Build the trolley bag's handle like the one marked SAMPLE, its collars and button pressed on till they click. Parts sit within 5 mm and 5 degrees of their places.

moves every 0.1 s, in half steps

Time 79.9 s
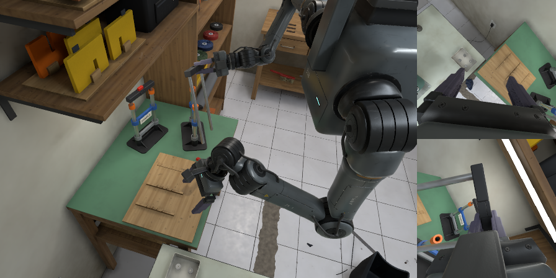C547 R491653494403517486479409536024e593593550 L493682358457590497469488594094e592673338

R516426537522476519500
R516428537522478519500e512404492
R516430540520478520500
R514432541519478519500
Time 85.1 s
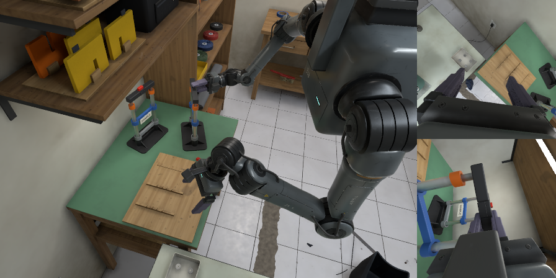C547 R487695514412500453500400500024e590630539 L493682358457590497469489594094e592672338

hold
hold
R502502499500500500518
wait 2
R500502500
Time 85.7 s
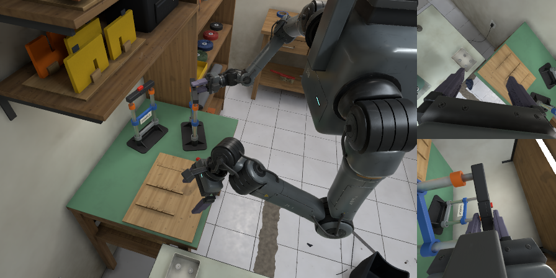C547 R487695514412500453500400500038e590630539 L493682358457590497469489594094e592673338

hold
hold
R504500502
R525500513
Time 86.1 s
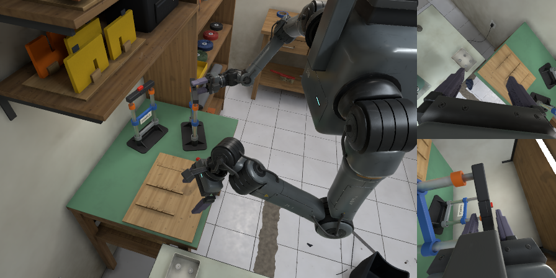C547 R488695514412500453500400500042e590630539 L492682358457590497469489594094e592673338

R549500525499502498500
R567504526497504488500
R569510520495506477500
R570518510492508472500
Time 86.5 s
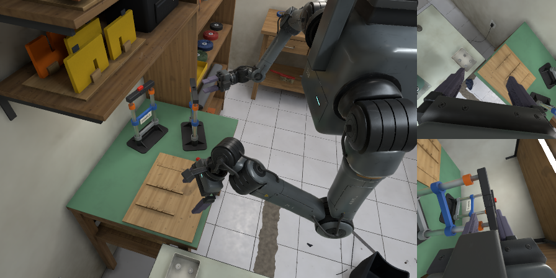C547 R503697519410509457488401503042e595622542 L493682358457590497469488594094e592673338

R570528498491510468506
R563538484491510468500
R554546473491510468500
R542554461491510468500
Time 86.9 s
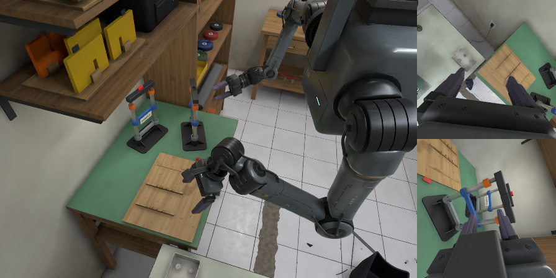C547 R516706515412529463465407512048e598614546 L493682358457590497469489594094e593673338

R530556455491510468500
R518558450491510468500
R513558449491508468500
R507558448490508466500
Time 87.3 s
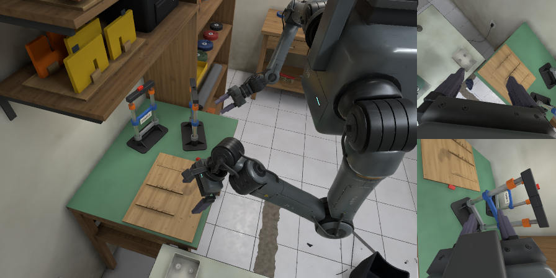C547 R520719504419548466444420521048e598615545 L493682358457590497469489594094e592673338

R503558448492510465500
R496556446493510467500
R492554446493510467500
R487552446490510466500e475532487
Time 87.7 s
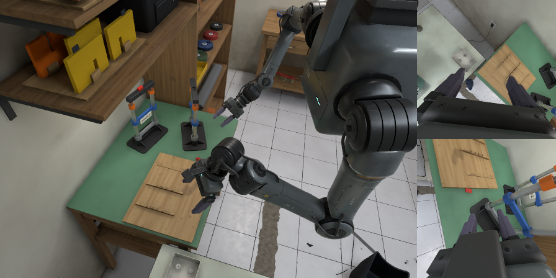C547 R519731492431565469428438531048e596621543 L493682358457590497469489594094e592673338

R486552448490510466500
R481552451493510467500
R478552450493510467500
R473548451491510468500
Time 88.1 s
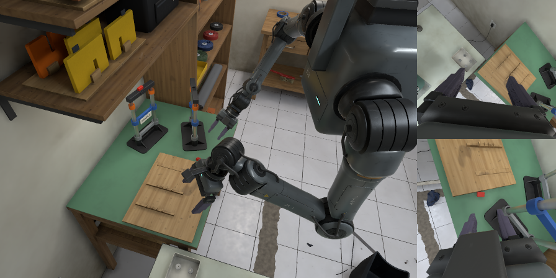C547 R514743481447579469418460541048e590631538 L493682358457590497469489594094e592672338

R470546453490508466500
R465546456490508466500
R461542458491510468500
R463536464493508471500
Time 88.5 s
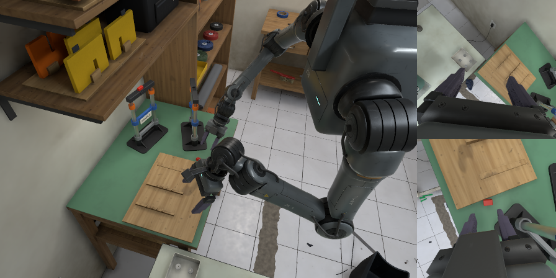C547 R507753471465587466414484549048e579642529 L493682358457590497469489594094e592672338

R464528473496506474500
R469518482496506479500
R478512488498504485500
R487508494498502489500
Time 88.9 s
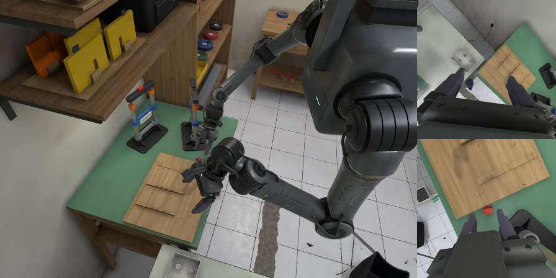C547 R500757467476590465415498552048e569647521 L493682358457590497469489594094e592672338

R491504496
R494502499499502498500
hold
hold
hold
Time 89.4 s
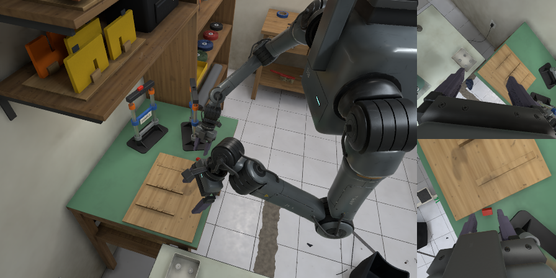C547 R499757467477590464415500553048e568648520 L493682358457590497469489594094e592672338

R495524492500498500500
R489546483
R488546477
R492536484
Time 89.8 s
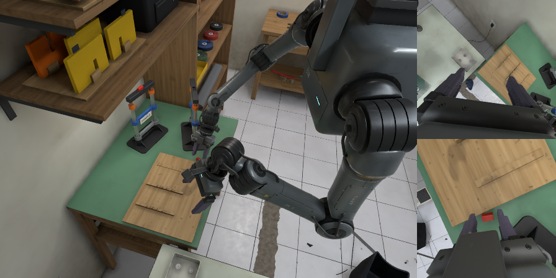C547 R498765464478590464415500552048e564652513 L493682358457590497469489594094e592672338

R494528490
R495522492
R497512495
hold
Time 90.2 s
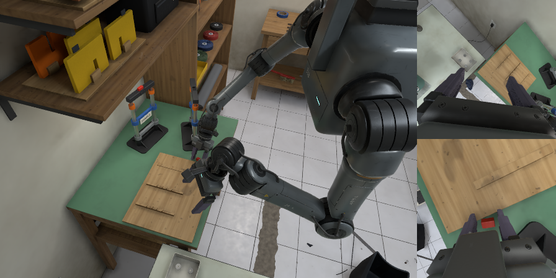C547 R497769462478590464415500552048e562654509 L493682358457590497469489594094e592672338

hold
R500502500500500500460
R500502500500500500460
R500500500500500500460
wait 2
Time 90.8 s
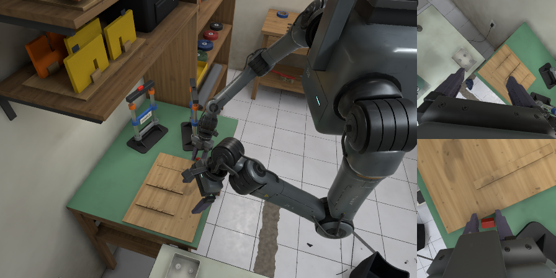C547 R497769462478590464415500552032e562654509 L493682358457590497469489594094e592672338

R500500500500500500468
R501496502
R506476501499502503500
R514454503496506505500
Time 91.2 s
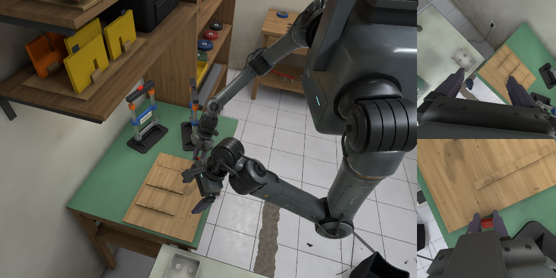C547 R497767462477590464415499553029e564653511 L492682358457590497469489594094e593672338

R532440513492512510500
R546432520488518515500
R547424529485524517500e584450577
R537416536483526518500
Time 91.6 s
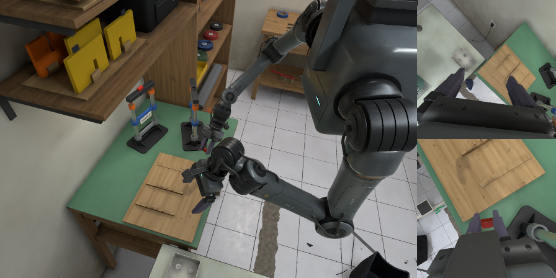C547 R506752466463584461423496564029e580645526 L493682358458591497469489594094e593673338

R524410542482524521500
R517408546482524521500
R512408549484524520500
R506406551484524520500
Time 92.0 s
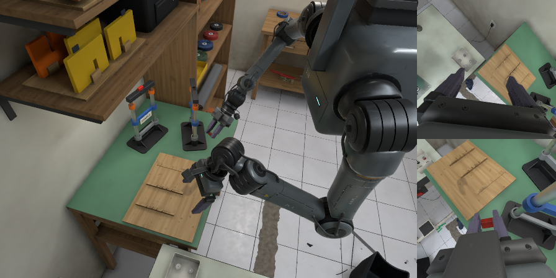C547 R510732476445573460437495577029e593630539 L493682358457590497469488594094e592673338

R500406552484524520500
R494408554482526521500
R490408556482526521500
R486408556484524520500
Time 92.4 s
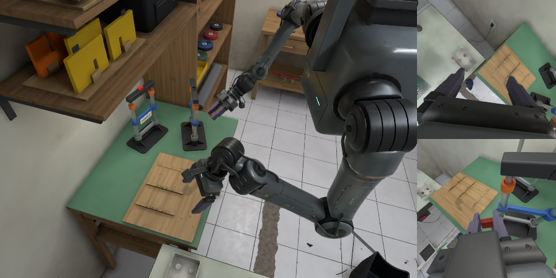C547 R510712488428559464453497588029e597613546 L493682358457590497469489594094e592673338

R478410559485524521500
R471412559485526521500
R464416559484526520500
R454422558484524520500
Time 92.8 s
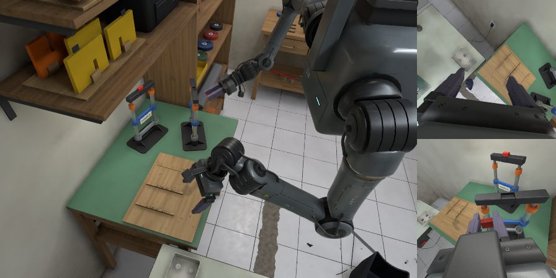C547 R504692500414544473471503596029e595600549 L493682358457590497469489594094e592673338

R446438549486522519500
R443460537488520515500
R447482522491516513500
R457496511494510509500
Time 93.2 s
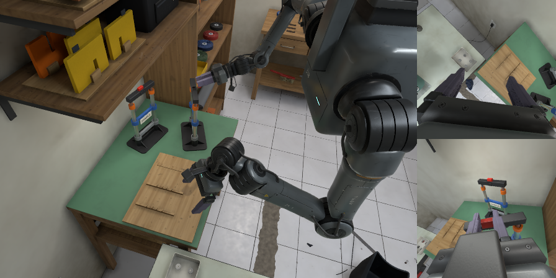C547 R492682509407531482484509598029e595603548 L493682358457590497469489594094e592673338

R474504504496506505500
R485504502498504504500
R493502500
R497500499
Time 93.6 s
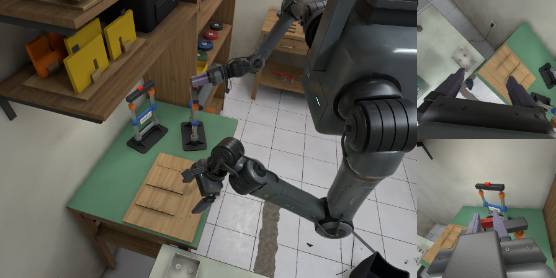C547 R488683509405528485487511599029e596608547 L493682358457590497469489594094e592673338

hold
hold
hold
R500508500
R500514500501500497500
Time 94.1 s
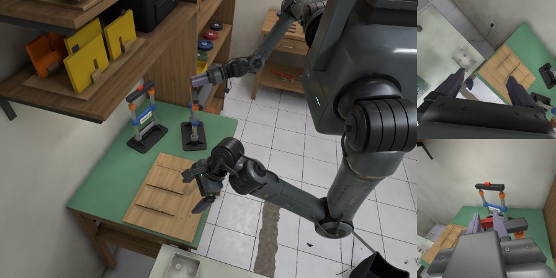C547 R487684509405528485487511599029e596609547 L493682358457590497469489594094e592673338

R502514499
R500510500
R495506503
R492502505499502503500
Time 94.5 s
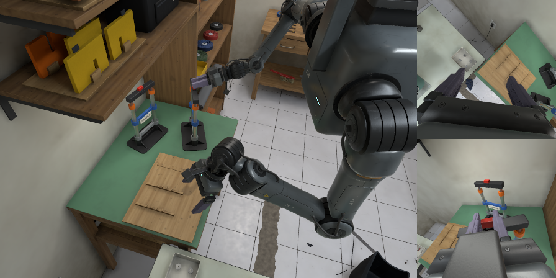C547 R487686509406529485487511599029e596611547 L493682358457590497469489594094e592673338

R498502504504502514500
R504502500509502525500
R510506496509502530500e513562475
R508506497508502528500e509560473
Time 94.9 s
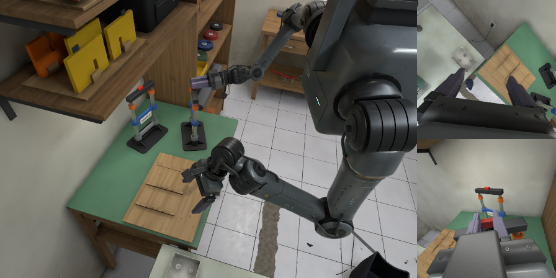C547 R487686510402513487488504599029e599621543 L493682358457590497469489594094e592673338

R507508496505500516500e505538482
R505510497502500503500
R505514497
R505516497
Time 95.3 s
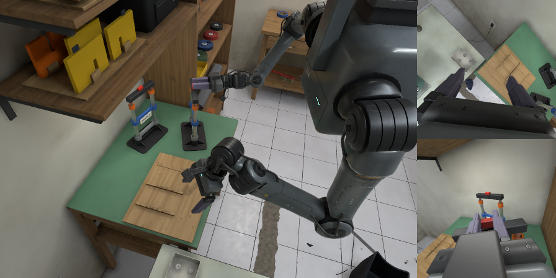C547 R488686510401504488488500599029e599626540 L492682358457590497469488594094e592673338

R507524496
R507534496
R510540496
R512546497
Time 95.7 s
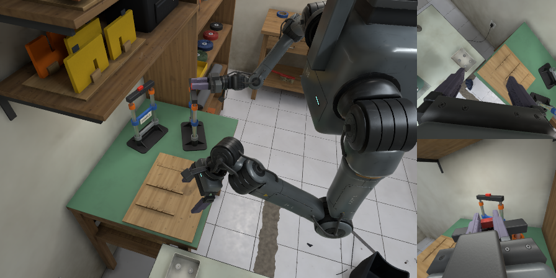C547 R487686509401501488488500599029e600629539 L492682358457590497469488594094e592672338

R514548496
R514544496
R514534496
R514526496
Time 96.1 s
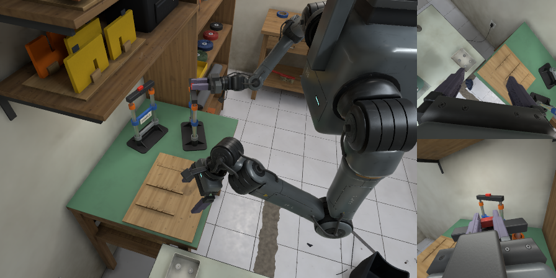C547 R487687509401501488488500599029e600629539 L492682358457590497469488594094e593673338

R512516497
R510508496
R505506497
hold
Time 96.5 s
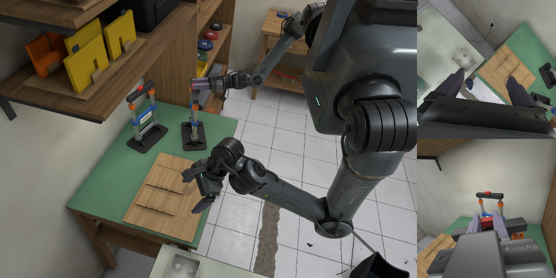C547 R488687510401505488488500599029e600626540 L493682358457590497469489594094e592673338

hold
R503488498
R502472496498498494500
R498476501496500486500
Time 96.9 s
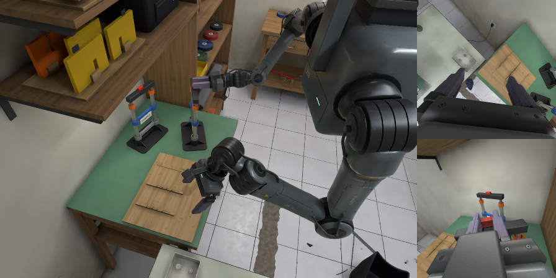C547 R488684509401507487487501599029e599622542 L493682358457590497469489594094e592673338

R497492502493500478500
R497500499493498478500
R497502499493498481500
R497502499495498484500
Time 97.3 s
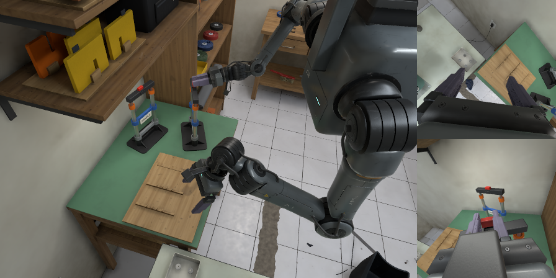C547 R488683509403522486488508599029e597612546 L493682358457590497469489594094e592673338

R497502499497498488500
R500502500497500492500
R500502500498500497500
hold
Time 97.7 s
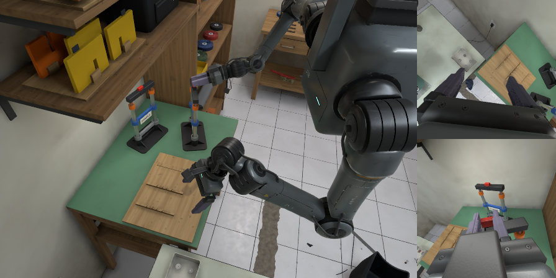C547 R488683509405528485488511599029e596608547 L493682358457590497469489594094e592673338

hold
hold
R500508500498500494500
R502518499499500491500
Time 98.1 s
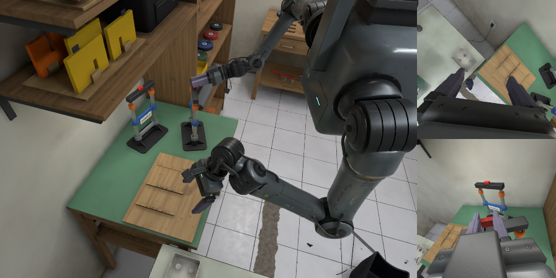C547 R487684509406530485488512599029e596608547 L493682358457590497469489594094e592673338

R500516500498498494500
R500512500
R495506503
R493504507501500502500
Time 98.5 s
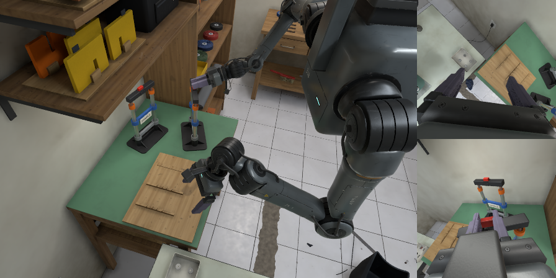C547 R487687509407532484487513598029e596609547 L493682358457590497469489594094e592673338

R496502505504502514500
R502500499507502526500
R510506496510502531500
R508506497511502529500
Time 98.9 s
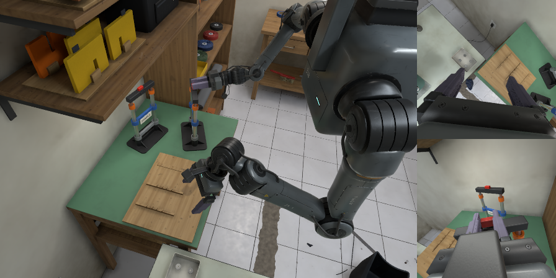C547 R487687509402514486486504599029e598619544 L493682358457590497469489594094e592673338

R506506498506502517500
R504508500
R503504501
R502504499
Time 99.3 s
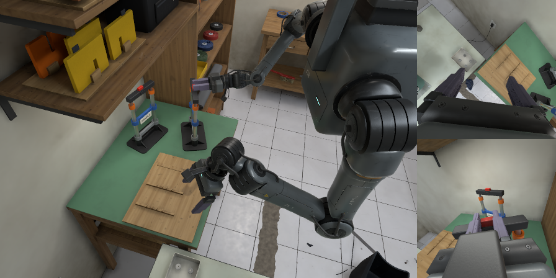C547 R488688509401509487487502599029e600625541 L493682358457590497469489594094e592673338

hold
hold
hold
R500510500
R502520499
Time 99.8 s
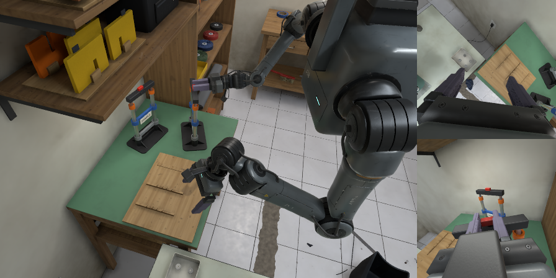C547 R488688509401508487487502599029e600626541 L493682358457590497469489594094e592673338

R504526500
R507532500
R509534499
hold
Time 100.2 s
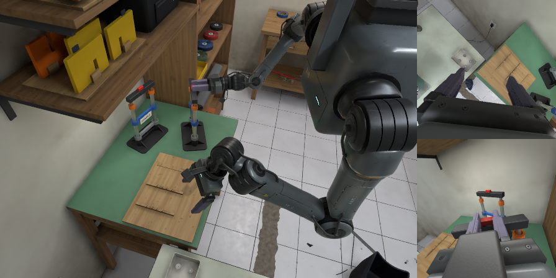C547 R487689509401505487487501599029e600628539 L492682358457590497469488594094e593672338

R512524500
R511514498
R507506500
R504498500
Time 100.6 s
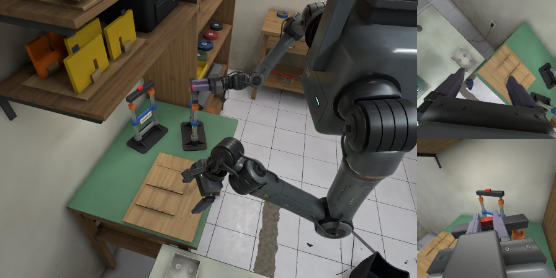C547 R488689509401507487487501599029e600627540 L492682358457590497469489594094e592673338

R503496501
R500494500
hold
hold
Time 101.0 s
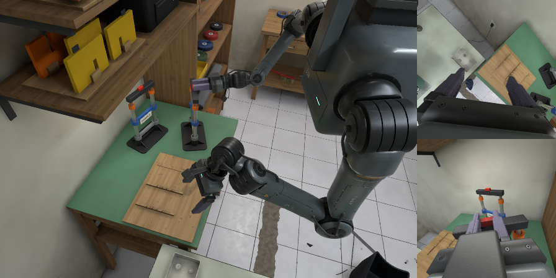C547 R488688509401510487487502599029e600625541 L493682358457590497469489594094e592673338

R500500500
hold
R502496499
R502472499505496497500
R506448501510492494500
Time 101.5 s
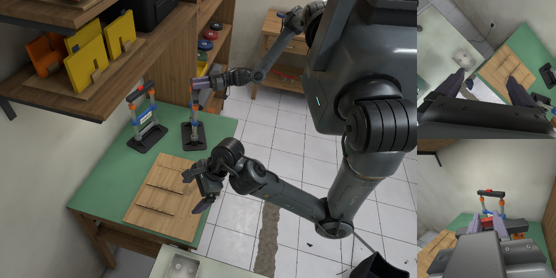C547 R489684509402511485485499599029e599621543 L493682358457590497469489594094e592673338

R520448506517486487500
R539466509521480482500
R551496513523478481500
R557526516523478481500
